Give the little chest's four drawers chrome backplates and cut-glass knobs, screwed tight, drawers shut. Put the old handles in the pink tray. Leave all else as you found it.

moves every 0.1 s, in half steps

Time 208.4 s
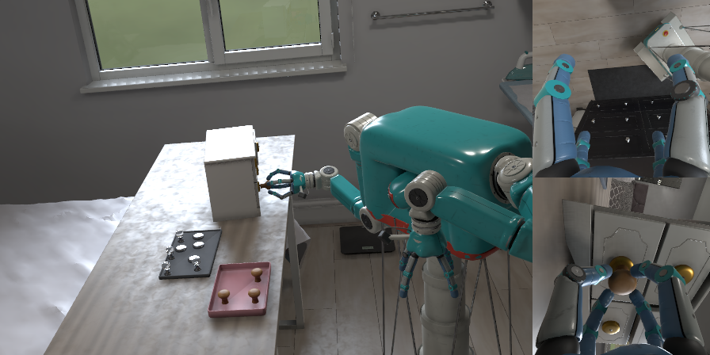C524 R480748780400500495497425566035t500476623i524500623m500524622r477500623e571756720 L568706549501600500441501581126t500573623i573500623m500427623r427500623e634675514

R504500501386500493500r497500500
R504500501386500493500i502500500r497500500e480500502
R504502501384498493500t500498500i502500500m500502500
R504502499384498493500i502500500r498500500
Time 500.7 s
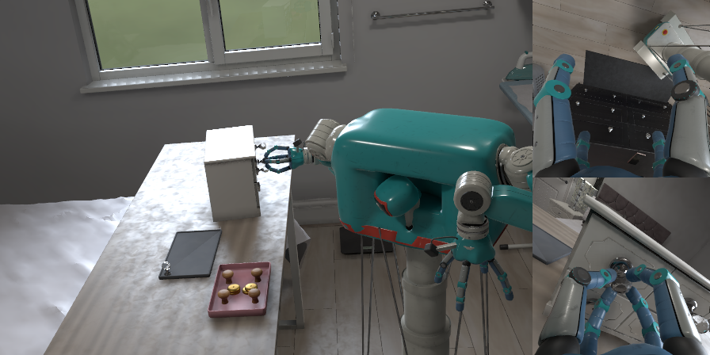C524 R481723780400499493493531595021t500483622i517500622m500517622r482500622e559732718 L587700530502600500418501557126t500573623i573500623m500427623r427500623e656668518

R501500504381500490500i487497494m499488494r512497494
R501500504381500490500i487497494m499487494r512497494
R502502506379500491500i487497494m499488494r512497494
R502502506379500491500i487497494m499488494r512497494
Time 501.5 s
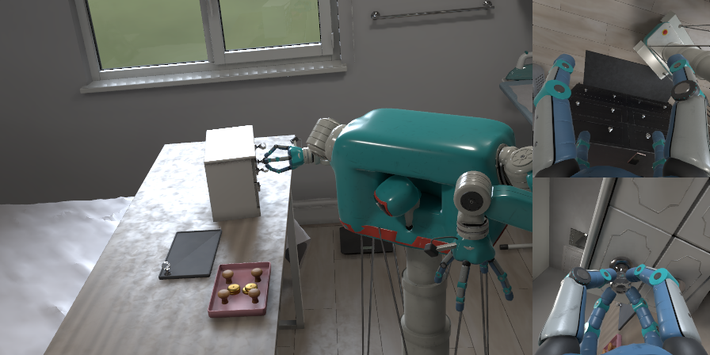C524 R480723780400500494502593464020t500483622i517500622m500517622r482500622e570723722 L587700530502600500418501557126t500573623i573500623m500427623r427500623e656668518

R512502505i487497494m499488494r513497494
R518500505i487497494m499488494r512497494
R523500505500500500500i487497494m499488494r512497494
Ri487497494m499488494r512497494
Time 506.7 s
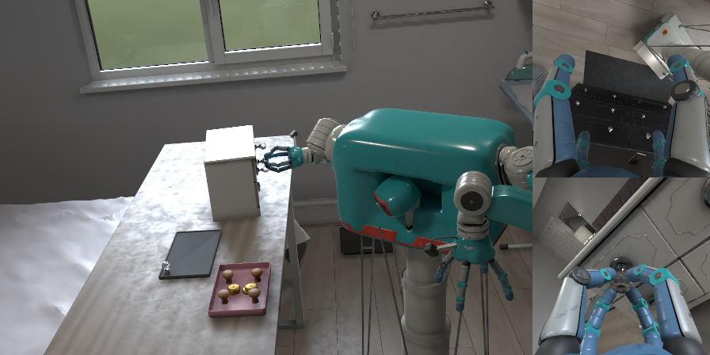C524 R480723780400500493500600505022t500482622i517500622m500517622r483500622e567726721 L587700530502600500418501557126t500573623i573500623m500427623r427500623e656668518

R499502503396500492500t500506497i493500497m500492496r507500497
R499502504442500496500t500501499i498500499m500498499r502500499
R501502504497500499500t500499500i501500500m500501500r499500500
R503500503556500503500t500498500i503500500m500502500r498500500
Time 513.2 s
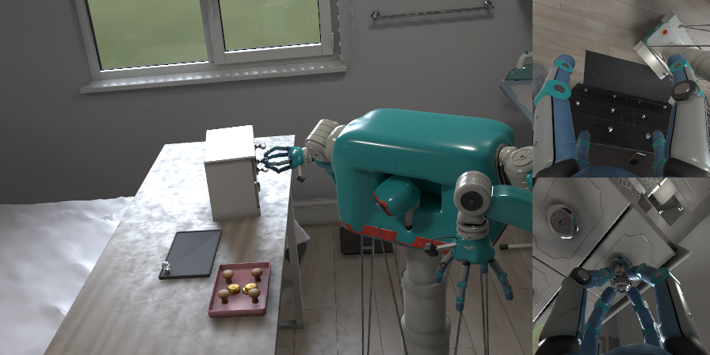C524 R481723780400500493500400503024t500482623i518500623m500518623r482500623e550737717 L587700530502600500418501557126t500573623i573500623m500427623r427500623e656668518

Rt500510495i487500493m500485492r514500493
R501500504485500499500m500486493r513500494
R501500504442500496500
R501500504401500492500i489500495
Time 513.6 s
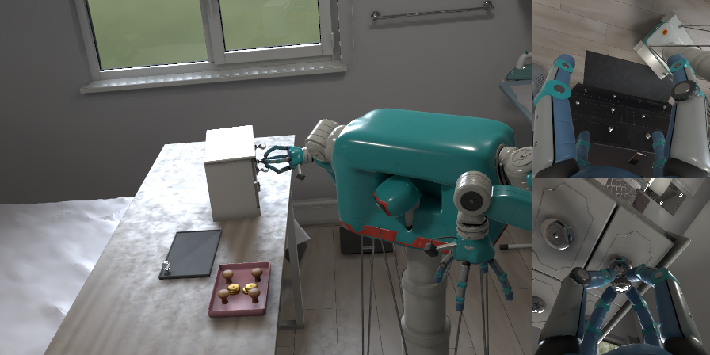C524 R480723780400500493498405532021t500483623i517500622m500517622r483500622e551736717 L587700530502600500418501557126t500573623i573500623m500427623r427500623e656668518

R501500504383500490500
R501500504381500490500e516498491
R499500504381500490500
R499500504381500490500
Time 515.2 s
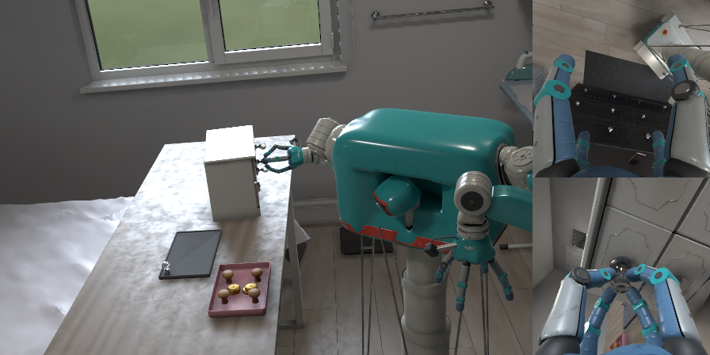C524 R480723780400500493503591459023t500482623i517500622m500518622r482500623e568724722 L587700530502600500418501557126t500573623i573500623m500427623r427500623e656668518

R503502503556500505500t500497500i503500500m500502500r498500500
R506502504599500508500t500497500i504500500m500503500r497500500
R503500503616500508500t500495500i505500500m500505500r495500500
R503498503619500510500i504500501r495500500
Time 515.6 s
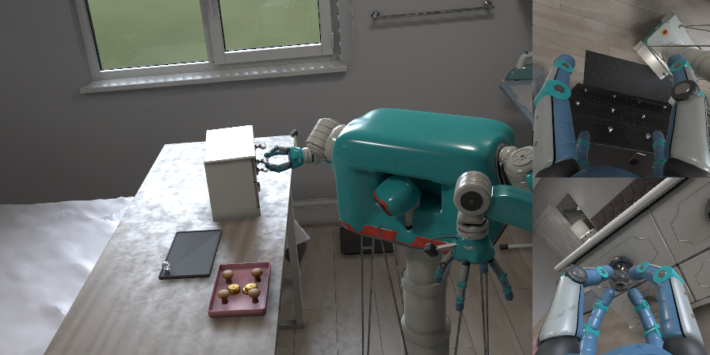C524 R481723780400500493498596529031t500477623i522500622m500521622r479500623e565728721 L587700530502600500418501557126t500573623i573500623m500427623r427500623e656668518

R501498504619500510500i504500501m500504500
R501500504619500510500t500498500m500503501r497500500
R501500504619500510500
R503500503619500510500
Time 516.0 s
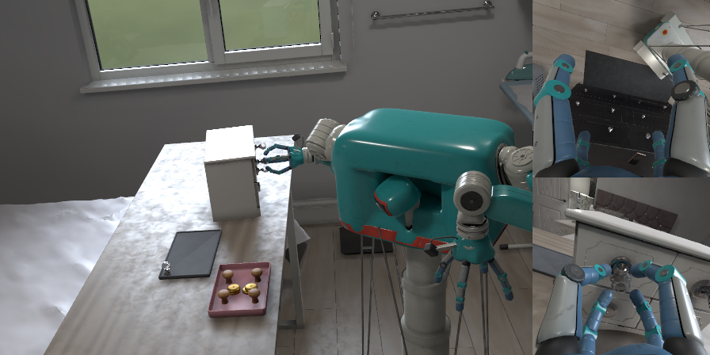C524 R481723780400500493493537593037t500475623i524500623m500525623r475500623e560731719 L587700530502600500418501557126t500573623i573500623m500427623r427500623e656668518

R503500503619500510500
R501500504619500510500
R501498504617500510500
R501498502617500510500
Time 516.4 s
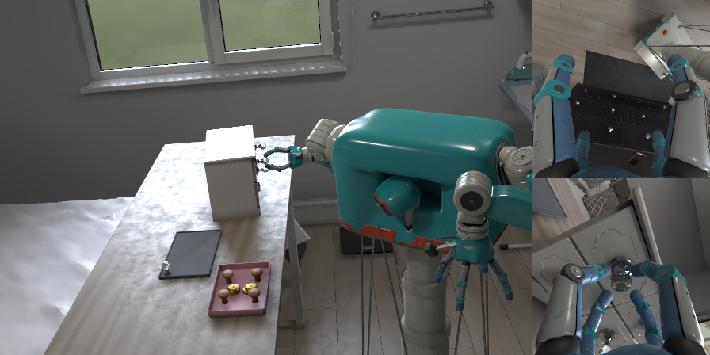C524 R481723780400500493494452587037t500475623i524500623m500525623r475500623e556734718 L587700530502600500418501557126t500573623i573500623m500427623r427500623e656668518

R501500502619500510500
R501500504619500510500t500501500m500499500r501500500
R503500503619500510500t500503499i495500499m500494498r505500499e474518483
R501500504604500508500t500504500i496500500m500495500r504500500
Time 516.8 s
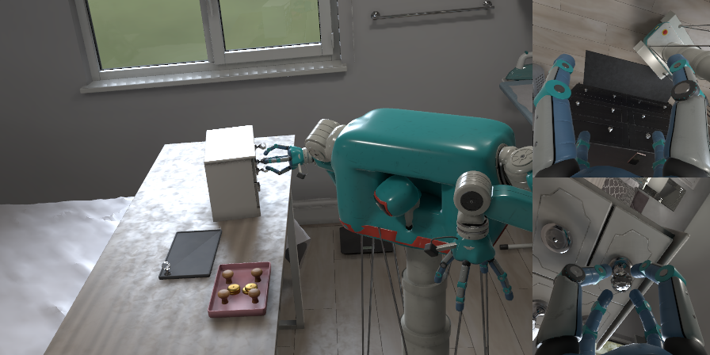C524 R481723780400500493499402519033t500476622i523500622m500523623r477500622e551736717 L587700530502600500418501557126t500573623i573500623m500427623r427500623e656668518

R501500504558500504500m500495500r504500500
R501498502t500503501i497500501m500497501r503500501
Rt500504501i496500501m500496501r504500501
Rt500504500m500497500r504500500
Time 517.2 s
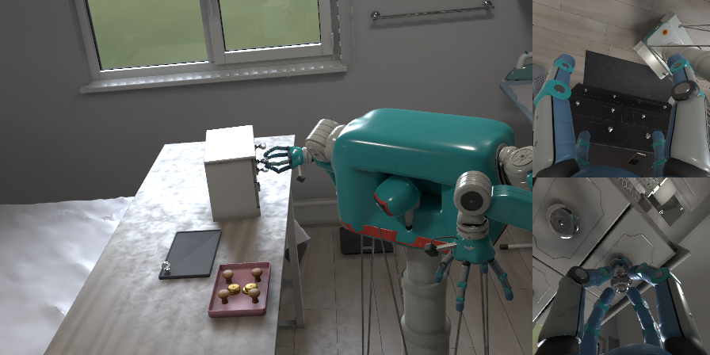C524 R480723780400500492500400503025t500480623i519500624m500519624r481500623e549737717 L587700530502600500418501557126t500573623i573500623m500427623r427500623e656668518

R501500504t500501499i498500499m500497499r503500499
Rt500504497i493500496m500492496r507500496
R501500504485500499500t500506497i489500494m500489494r510500495
R501500502442500496500
R501500502401500492500i490500496
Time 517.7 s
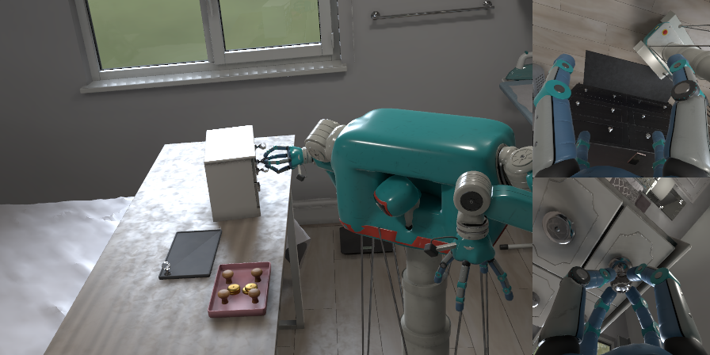C524 R480723780400500493499402522021t500482622i518500622m500517622r483500622e550737717 L587700530502600500418501557126t500573623i573500623m500427623r427500623e656668518

R501500502383500490500i491500496m500491496
R501500502381500490500i490500496m500490496r509500496
R501500502381500490500t500507497i489500495m500489495r511500495
R501500502381500490500t500508496i487500494m500487494r512500494
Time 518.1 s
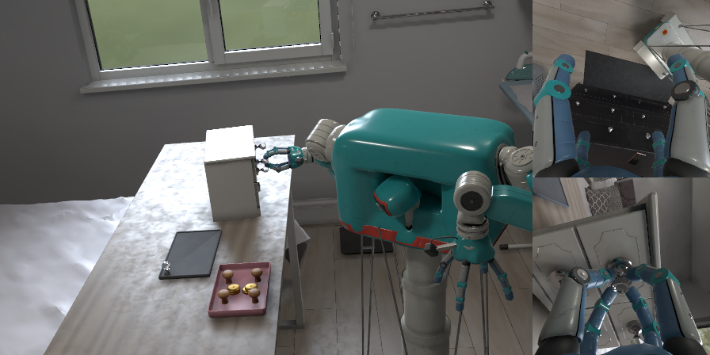C524 R480723780400500493494454589021t500482622i518500622m500517622r483500622e555735718 L587700530502600500418501557126t500573623i573500623m500427623r427500623e656668518

R501500502381500490500
R501500502381500490500e517496494
R501500502381500490500
R501500502382500492500
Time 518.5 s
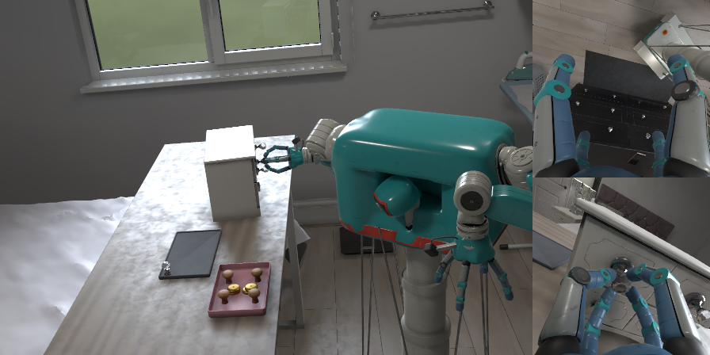C524 R480723780400500493493530595021t500483622i518500622m500517622r483500622e559732719 L587700530502600500418501557126t500573623i573500623m500427623r427500623e656668518

R501500502382500492500
R501500504381498490500
R499500504381498490500
R499500504381500490500
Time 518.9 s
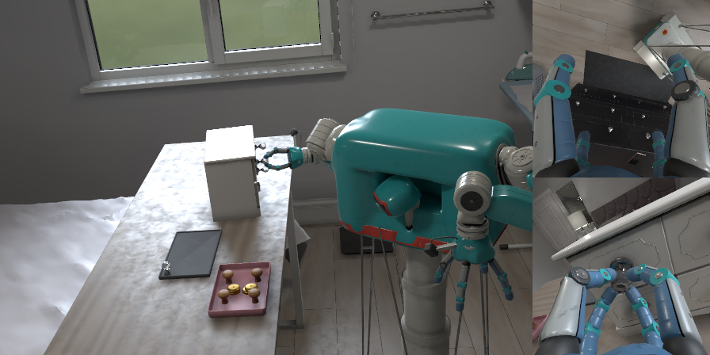C524 R480723780400500492498596526021t500483622i517500622m500517622r483500622e564728721 L587700530502600500418501557126t500573623i573500623m500427623r427500623e656668518

R501500504381500490500
R501500504396500492500t500505498i492500497m500491496r508500496
R499502504441500494500t500501499i498500499m500498499r502500499
R501502504497500499500t500499500i501500500m500501500r499500500
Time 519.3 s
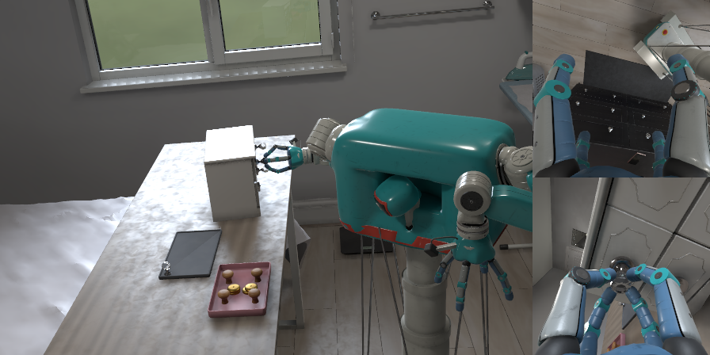C524 R480723780400500493503592460021t500482622i518500622m500517622r482500622e568725722 L587700530502600500418501557126t500573623i573500623m500427623r427500623e656668518

R503500503558500504500t500498500i503500500m500502500r498500500
R506500504599500508500t500497500i503500500m500503500r497500500
R504500505616500508500t500496500i504500500m500504500r496500500
R503500503619500510500m500504500
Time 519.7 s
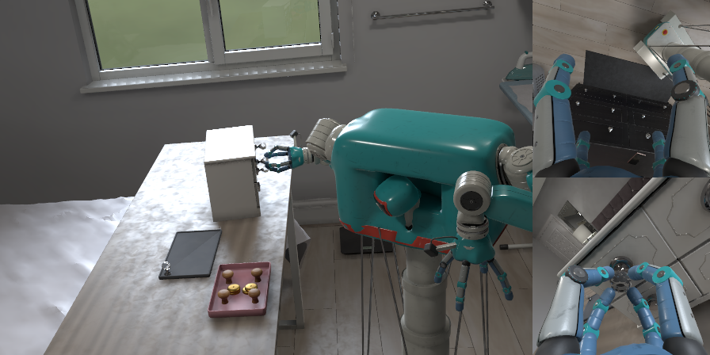C524 R480723780400500493499598518028t500479622i521500622m500520623r479500622e565728721 L587700530502600500418501557126t500573623i573500623m500427623r427500623e656668518

R503500503619500510500i503500500m500505500r497500500
R501500504619500510500t500498501i503500501r497500501
R501498504619500510500
R501498504619500510500t500498501
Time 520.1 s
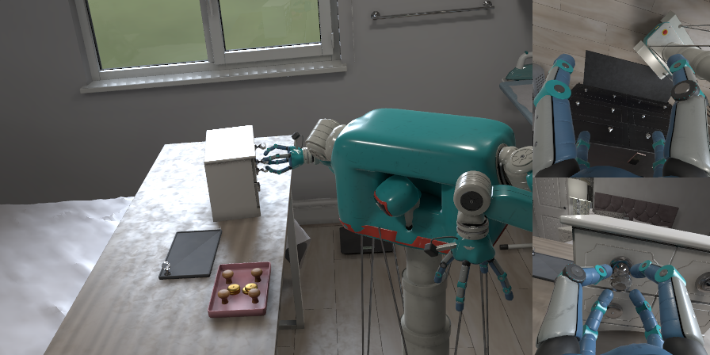C524 R480723780400500493494547588035t500476623i524500623m500524623r476500623e560732719 L587700530502600500418501557126t500573623i573500623m500427623r427500623e656668518

R503500503619500510500
R503500501619500510500e473522481
R501498502617500510500
R501498504617500510500
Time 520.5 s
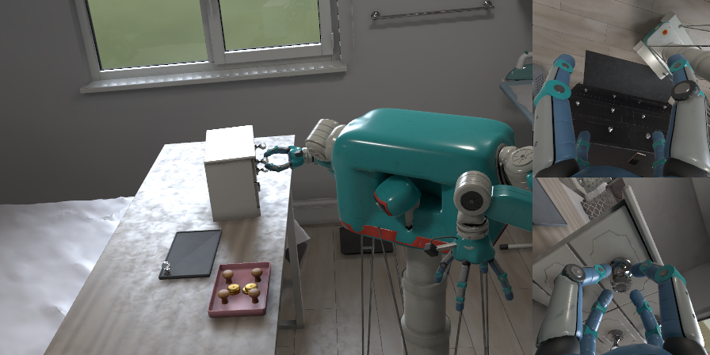C524 R480723780400500493494462592036t500475623i525500623m500525623r475500623e555735717 L587700530502600500418501557126t500573623i573500623m500427623r427500623e656668518

R501500504619500510500
R501500504618500508500t500501500i499500500r501500500
R501500504619500510500t500505499i494500498m500495499r507500498
R503498501604500508500t500505500i495500500m500496500r505500500
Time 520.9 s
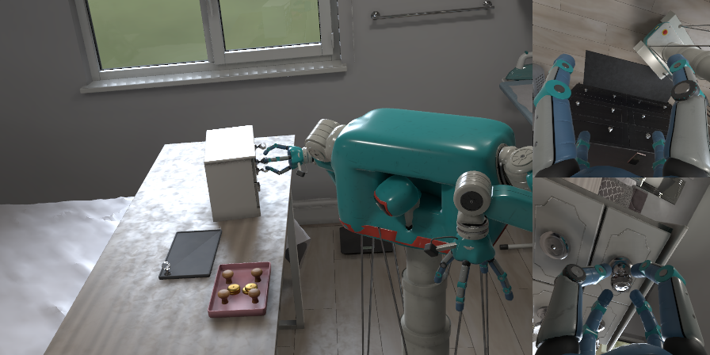C524 R480723780400500493497408539036t500475623i524500623m500525623r476500623e551736717 L587700530502600500418501557126t500573623i573500623m500427623r427500623e656668518

R501500502558500504500t500505500r505500500
Rt500504501i497500501m500497501r503500501
Rt500504500i496500500m500496500r504500500
Rm500496500
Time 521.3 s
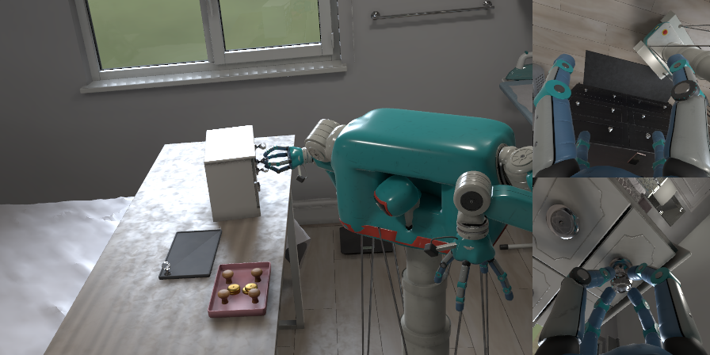C524 R480723780400500492499400503026t500481624i519500623m500521623r481500623e550737717 L587700530502600500418501557126t500573623i573500623m500427623r427500623e656668518

Rt500503499i497500499m500497499r504500499
Rt500507497i491500496m500492497r509500496
R501498504485500499500t500510495i486500493m500487494r514500493
R501498504440500496500t500510495m500487494
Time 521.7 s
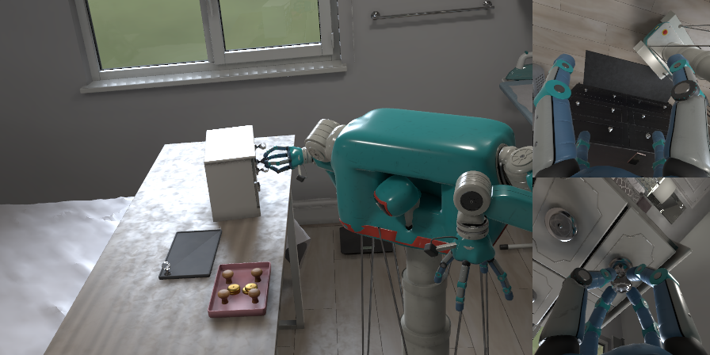C524 R480723780400500492499400507022t500483623i518500623m500518623r483500623e550737717 L587700530502600500418501557126t500573623i573500623m500427623r427500623e656668518

R501498502401500492500m500488494
R499498503386500491500t500510495r513500493e511502490
R499498504381500490500
R501500504381500490500
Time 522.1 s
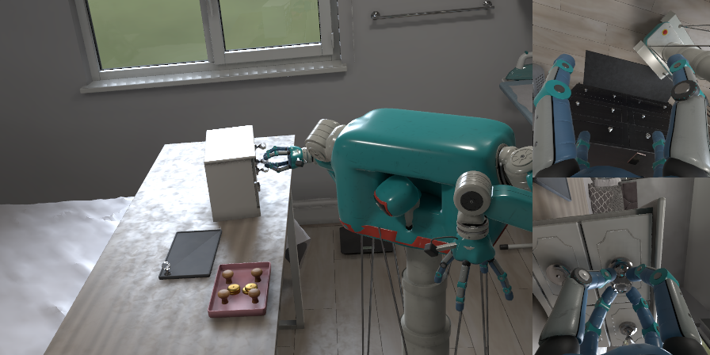C524 R480723780400500492494436577021t500483623i517500622m500518622r483500623e553735717 L587700530502600500418501557126t500573623i573500623m500427623r427500623e656668518

R501500504381500490500
R499500504381500490500
R499500504381500490500
R499500504381500490500
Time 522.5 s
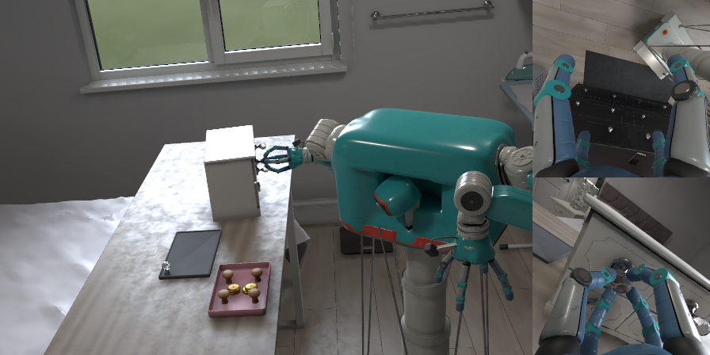C524 R480723780400500492493530595021t500483623i517500622m500518622r483500623e558733718 L587700530502600500418501557126t500573623i573500623m500427623r427500623e656668518

R499500504381500490500
R499502504381500490500
R499502504381500490500e520492496
R499502504381500488500
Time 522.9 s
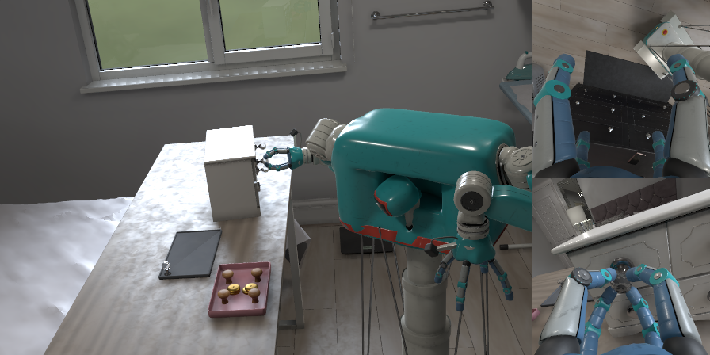C524 R480723780400500493497593537021t500483623i517500622m500518622r483500623e562730720 L587700530502600500418501557126t500573623i573500623m500427623r427500623e656668518

R499502504381500488500
R499502504381500490500
R499502504396500492500t500506497i492500497m500492497r509500496
R499502503441500494500t500501499i498500499m500498499r502500499
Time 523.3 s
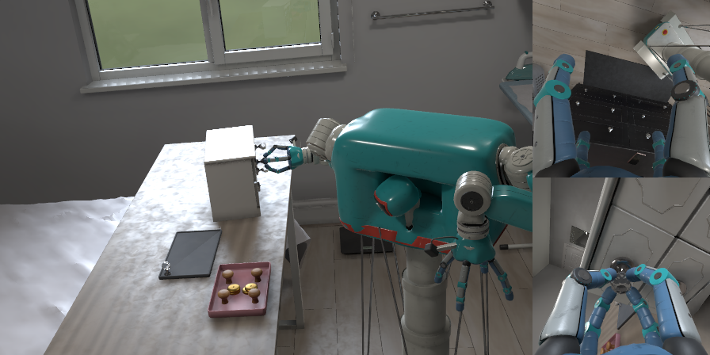C524 R480723780400500493503592461022t500483623i517500622m500518622r483500623e567726722 L587700530502600500418501557126t500573623i573500623m500427623r427500623e656668518

R501502504496500499500t500499500i501500500m500501500r499500500
R503502503556500505500t500498500i502500500m500502500r498500500
R505502503599500508500t500497500i503500500m500503500r497500500
R505500503616500508500t500494500i506500500m500505500r495500500
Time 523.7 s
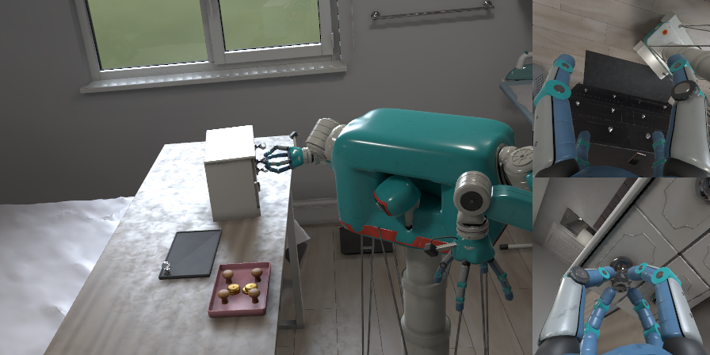C524 R480723780400500493499600507027t500480623i520500622m500520622r480500623e566727721 L587700530502600500418501557126t500573623i573500623m500427623r427500623e656668518

R503500503619500510500i506500500r494500500
R501500504619500510500
R501500504619500510500i502500501
R501500504619500510500i501500501m500501501r499500500
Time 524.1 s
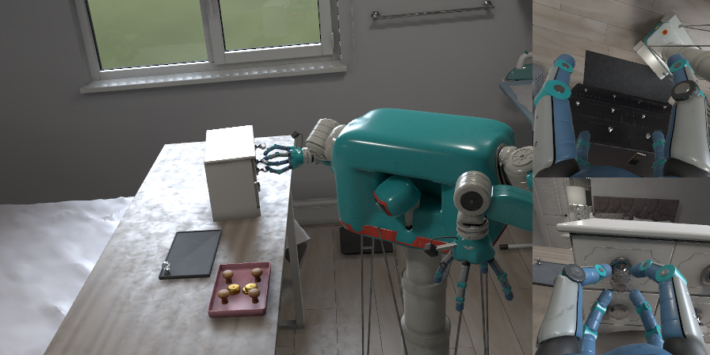C524 R480723780400500493495566575035t500475623i525500623m500524623r475500623e561731719 L587700530502600500418501557126t500573623i573500623m500427623r427500623e656668518

R501500504619500510500
R503500503619500510500
R503498503619500510500
R501498504617500510500
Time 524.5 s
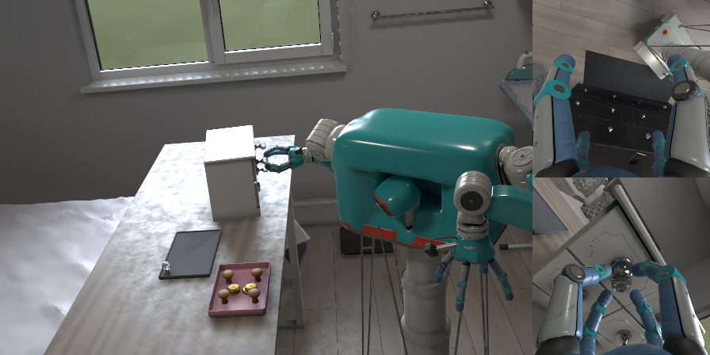C524 R481723780400500493493472596036t500475623i525500623m500525623r475500623e556734718 L587700530502600500418501557126t500573623i573500623m500427623r427500623e656668518

R501498504617500510500
R501500504619500510500e473520481
R501500502619500510500i498500500m500498500r501500500
R501500502619500510500t500504499i493500498m500493498r506500498
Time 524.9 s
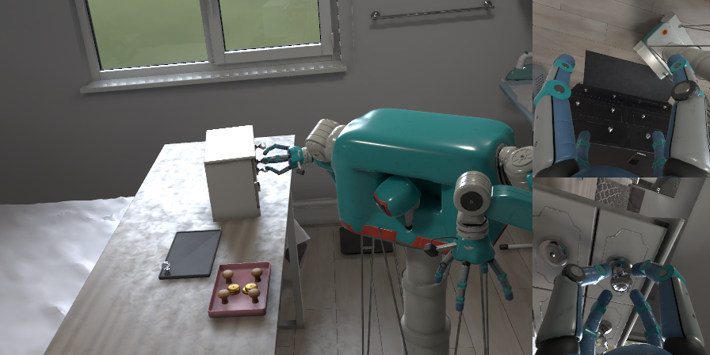C524 R480723780400500492497413549036t500475623i525500623m500525623r475500623e551736717 L587700530502600500418501557126t500573623i573500623m500427623r427500623e656668518

R503498503604502508500t500505500i495500500m500494500r505500500
R501500504558500504500i495500500m500495500
R499500503517500501500t500504501i497500501m500496501r503500501
Rt500504500i496500500m500497500r504500500
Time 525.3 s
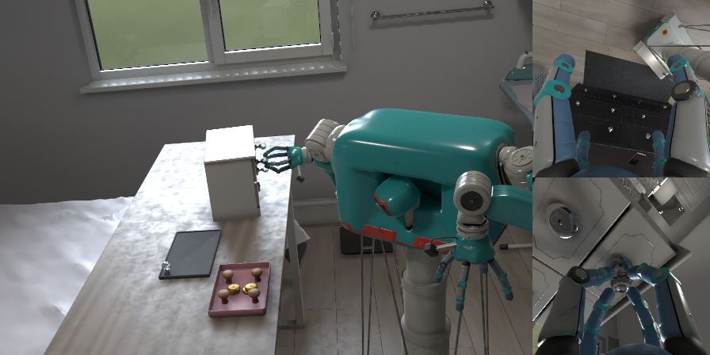C524 R480723780400500493500400503025t500481623i519500623m500518624r480500623e549737717 L587700530502600500418501557126t500573623i573500623m500427623r427500623e656668518

Rt500501499i498500499m500498499r501500499
Rt500503498i493500497m500493497r506500498
R501500504t500506497i489500495m500489495r509500496
R501500504485500499500i490500495
R501500504442500496500
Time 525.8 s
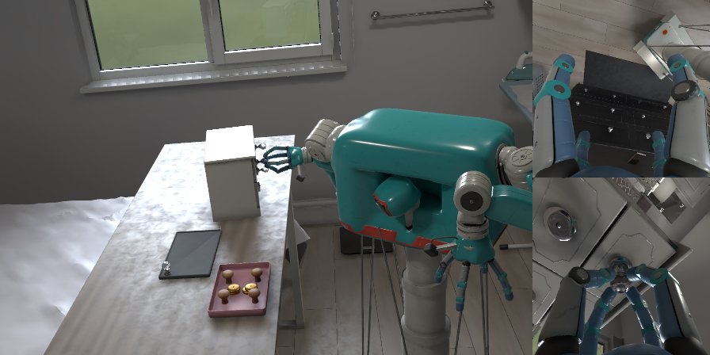C524 R480723780400500493499400507022t500482622i518500623m500517623r482500622e549737717 L587700530502600500418501557126t500573623i573500623m500427623r427500623e656668518

R501500504401500492500
R501500504384500492500i491500496
R501500502381500490500t500506497i490500496m500490495r508500496
R501500502381500490500t500507496i488500494m500488494r510500495
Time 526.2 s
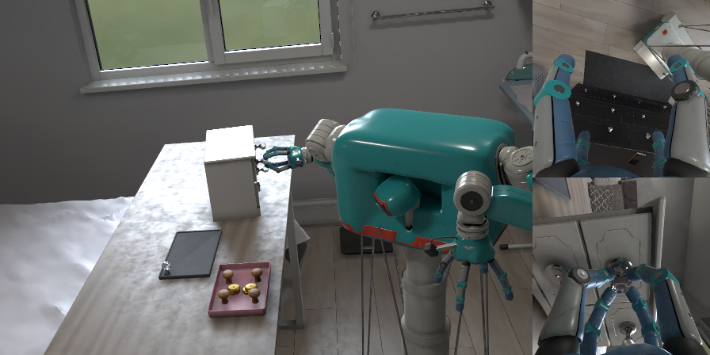C524 R480723780400500493494445583021t500482622i518500622m500517623r482500622e553735717 L587700530502600500418501557126t500573623i573500623m500427623r427500623e656668518

R501500502381498490500t500508496i487500494m500487493r511500494e515498493
R501500502381498490500
R501500502381500490500
R501500502381500490500r511500495
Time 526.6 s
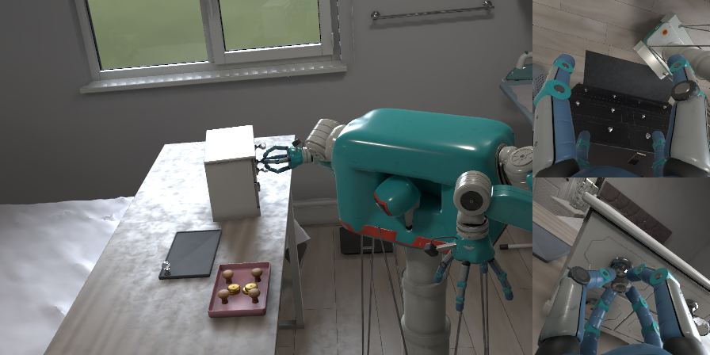C524 R480723780400500493493530595021t500482622i517500622m500516622r483500622e557733718 L587700530502600500418501557126t500573623i573500623m500427623r427500623e656668518

R501500502381500490500
R501500502381500490500
R501500502381500490500
R501500504381500490500
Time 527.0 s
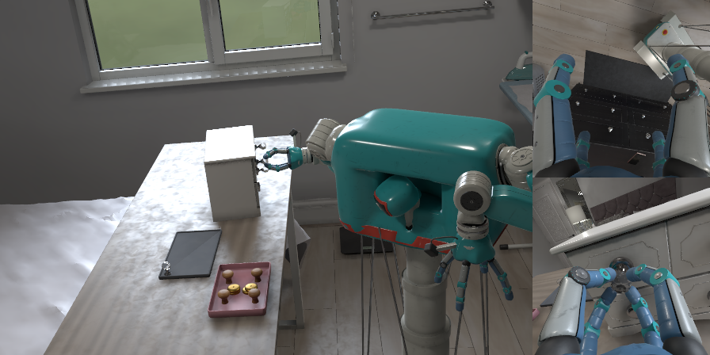C524 R480723780400500493497593537021t500482622i517500622m500516622r482500622e562730720 L587700530502600500418501557126t500573623i573500623m500427623r427500623e656668518

R501500504381500490500
R501500504381500490500
R501500504396500492500t500505498i492500497m500492497r508500497
R501500504442500496500t500501499i498500499m500498499r502500499
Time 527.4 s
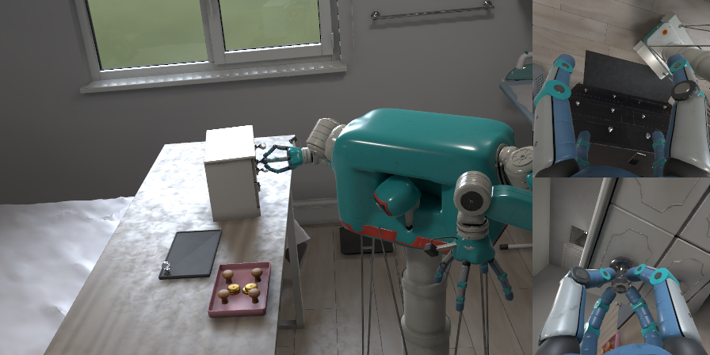C524 R480723780400500493503592461021t500482622i517500622m500517623r482500622e567726722 L587700530502600500418501557126t500573623i573500623m500427623r427500623e656668518

R501500504497500499500t500499500i501500500m500501500r499500500
R504500505556500505500t500497500i502500500m500502500r498500500
R506500504599500508500t500496500i503500500m500503500r497500500
R505500503616500508500i504500500m500503500r497500500
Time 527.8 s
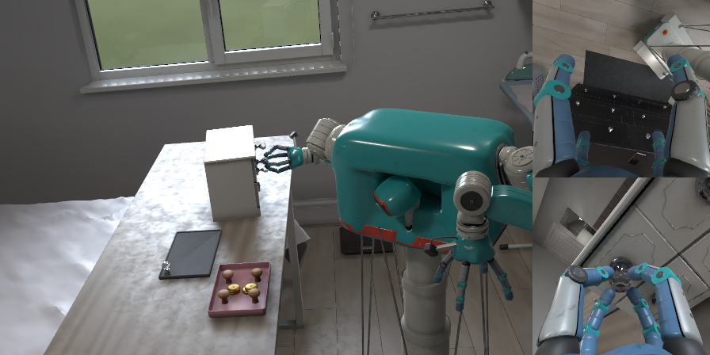C524 R480723780400500493500600508027t500478622i520500622m500519623r480500622e566727721 L587700530502600500418501557126t500573623i573500623m500427623r427500623e656668518

R503500503619500510500m500504500
R501500504619500510500t500498500i504500500m500505500r497500500e472528480
R501500504619500510500
R501498502619500510500t500498501i502500501r497500501
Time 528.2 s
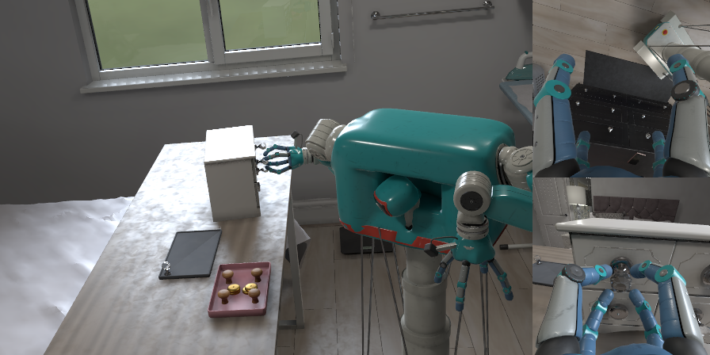C524 R480723780400500493494557582034t500476622i524500622m500524623r477500622e560732719 L587700530502600500418501557126t500573623i573500623m500427623r427500623e656668518

R503498503617500510500
R503500503617500510500i501500501
R501500504619500510500
R501500504619500510500
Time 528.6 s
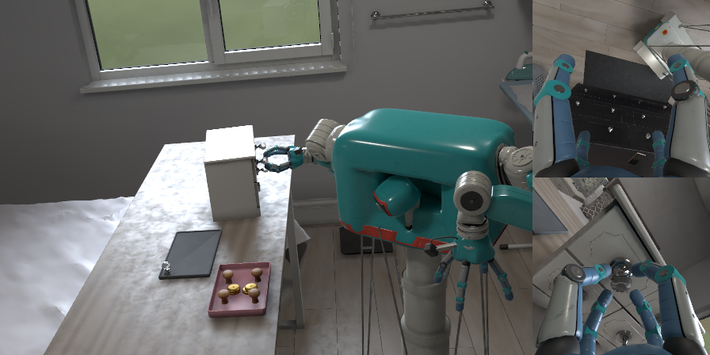C524 R480723780400500493493472596036t500475623i525500623m500525623r475500623e555734718 L587700530502600500418501557126t500573623i573500623m500427623r427500623e656668518

R503500503618500508500m500501500
R501498502619500510500
R501498502619500510500t500501500i498500500m500499500r501500500
R501500504617500510500t500504499i493500498m500494499r507500498
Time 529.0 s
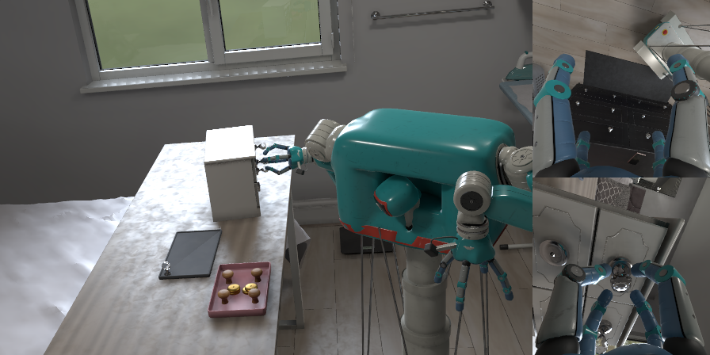C524 R480723780400500493497408539036t500475623i524500623m500525623r475500623e551736717 L587700530502600500418501557126t500573623i573500623m500427623r427500623e656668518

R503500503604500508500t500505500i494500500m500496500r505500500
R501500504558500504500t500505500i495500500m500491500r505500500
Rt500504501i496500501m500497501r503500501
R501498502t500504500i495500500m500496500r504500500
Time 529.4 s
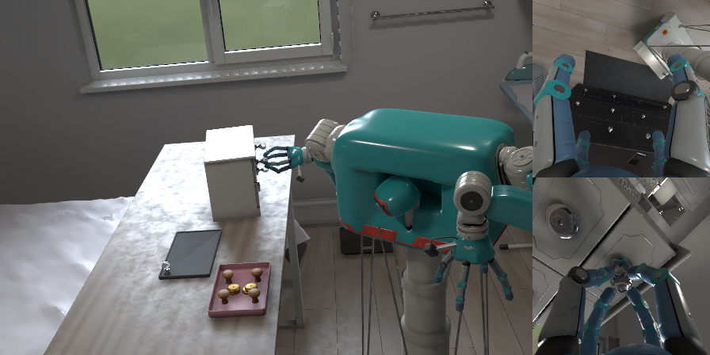C524 R480723780400500493500400503025t500481623i519500624m500519623r481500623e549737717 L587700530502600500418501557126t500573623i573500623m500427623r427500623e656668518

Rt500505500i499500500m500501500r505500500
Rt500504498i494500497m500494498r505500498
Rt500507496i489500494m500489495r510500495
Rt500509495i485500493m500484493r513500493
R499500503t500513492i480500489m500480489r518500489
R499502503494500500500t500513493r518500490e491510484
